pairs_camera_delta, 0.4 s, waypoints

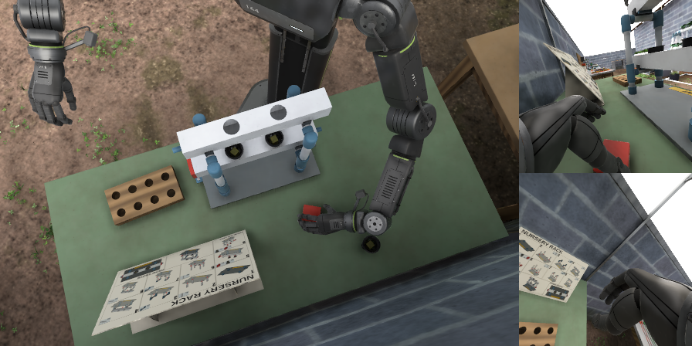R -405 -127 792, -3 49 87, -13 86 -49, 24, tips 13 21 104, 18 57 105, 3 58 105, -10 58 102, -23 60 92. L 166 120 1152, -42 -21 88, 88 -33 34, 81, tips 13 9 104, 17 -86 105, 3 -88 105, -11 -88 102, -23 -86 86. Base. Camera 1215, 0 -25 -97

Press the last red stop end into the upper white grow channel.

R: position x=+0 y=+0 z=+0 grip=-1 thumb thumb_x=+0 thumb_y=+0 thumb_z=+0 index index_x=+0 index_y=+0 index_z=+0 middle middle_x=+0 middle_y=-1 middle_z=+0 ring ring_x=+0 ring_y=+1 ring_z=+0 little little_x=+0 little_y=+0 little_z=+1 | L: position x=+2 y=-1 z=+10 rotation rx=-16.4 ry=+15.6 rz=+16.0 thumb thumb_x=+0 thumb_y=+0 thumb_z=+0 index index_x=+0 index_y=-1 index_z=+0 middle middle_x=+0 middle_y=+0 middle_z=+0 ring ring_x=+0 ring_y=+0 ring_z=+0 | base forward=+0 left=+0 turn_left=+0.0
